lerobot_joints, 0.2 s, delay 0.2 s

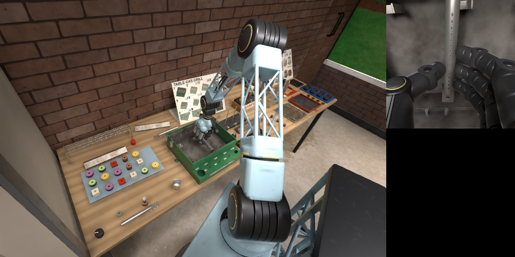R joints 58 45 12 110 -20 27 -97, 476 -462 82, 0 -1 -100, 41 91 0, 11, tips 0 -19 175, 30 15 178, 0 15 178, -30 15 178. Torso joints 592. Base. Camera 106 316 947, 37 -63 -68, -82 -57 9
{"j1.pos": 57.7, "j2.pos": 45.4, "j3.pos": 12.3, "j4.pos": 109.8, "j5.pos": -20.1, "j6.pos": 26.6, "j7.pos": -96.7, "grip.pos": 7, "thumb_x.pos": 0.0, "thumb_y.pos": -19.4, "thumb_z.pos": 175.1, "index_x.pos": 30.3, "index_y.pos": 14.8, "index_z.pos": 177.6, "middle_x.pos": 0.0, "middle_y.pos": 14.8, "middle_z.pos": 177.6, "ring_x.pos": -30.3, "ring_y.pos": 15.0, "ring_z.pos": 177.5, "t1.pos": 591.5, "forward.pos": 0.0, "left.pos": 0.0, "turn_left.pos": 0.0}

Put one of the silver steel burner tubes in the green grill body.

{"j1.pos": 57.4, "j2.pos": 44.9, "j3.pos": 13.3, "j4.pos": 111.7, "j5.pos": -21.7, "j6.pos": 25.9, "j7.pos": -99.1, "grip.pos": 0, "thumb_x.pos": 0.0, "thumb_y.pos": 1.9, "thumb_z.pos": 165.4, "index_x.pos": 30.3, "index_y.pos": 3.6, "index_z.pos": 173.3, "middle_x.pos": 0.0, "middle_y.pos": 3.8, "middle_z.pos": 173.7, "ring_x.pos": -30.3, "ring_y.pos": 4.3, "ring_z.pos": 173.6, "t1.pos": 591.6, "forward.pos": 0.0, "left.pos": 0.0, "turn_left.pos": 0.0}
